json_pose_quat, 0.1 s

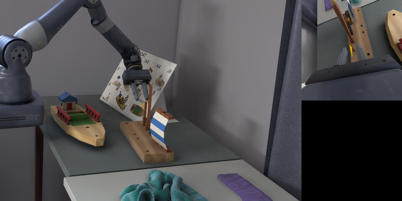R 572 -21 146, -4 -74 -67, -100 7 -2, 31. Base. Camera -253 -1737 689, 43 86 -28, 90 -43 8
{"arm": {"position": [0.572, -0.021, 0.146], "rotation": [0.292, 0.620, -0.672, 0.281], "gripper": 0.031}, "base": [0.000, 0.000, 0.000]}

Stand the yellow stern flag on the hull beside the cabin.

{"arm": {"position": [0.580, -0.031, 0.127], "rotation": [0.300, 0.603, -0.691, 0.263]}}
